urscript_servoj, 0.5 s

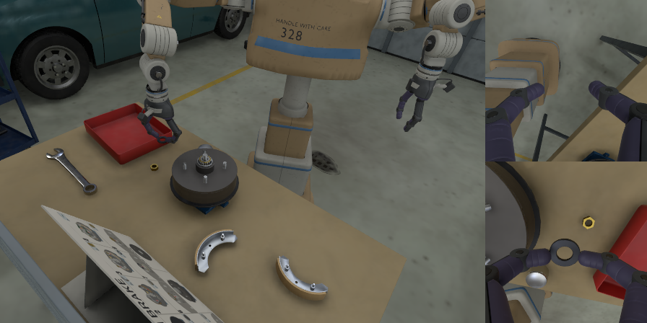R joints 102 43 -124 77 -67 14 -129, 439 -413 146, 0 0 -100, -28 -96 0, 27, tips 0 -24 131, 0 20 131. L joints 129 48 -122 130 -73 18 -8, 307 311 258, 0 0 -100, 100 9 0, 50, tips 0 34 145, 0 -33 146. Torso joints 575. Base. Camera 1176 -109 744, -76 -5 -65, -14 99 8
servoj([1.7856, 0.7535, -2.1557, 1.3443, -1.1684, 0.2426, -2.2599]) # right
rq_move(200) # right
set_thumb([0.000, -0.024, 0.131]) # right
set_index([0.000, 0.020, 0.131]) # right
servoj([2.2557, 0.8430, -2.1346, 2.2713, -1.2659, 0.3063, -0.1333]) # left
rq_move(153) # left
set_thumb([0.000, 0.034, 0.145]) # left
set_index([0.000, -0.033, 0.146]) # left
set_torso([0.575])
set_base([0.000, 0.000, 0.0000])

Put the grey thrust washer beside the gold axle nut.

servoj([1.5317, 0.7722, -2.2059, 1.1456, -0.9357, 0.2238, -2.3962]) # right
rq_move(230) # right
set_thumb([0.000, -0.017, 0.128]) # right
set_index([0.000, 0.010, 0.126]) # right
servoj([2.2553, 0.8415, -2.1347, 2.2705, -1.2661, 0.3059, -0.1330]) # left
set_thumb([0.000, 0.035, 0.146]) # left
set_base([0.000, 0.000, -0.0001])
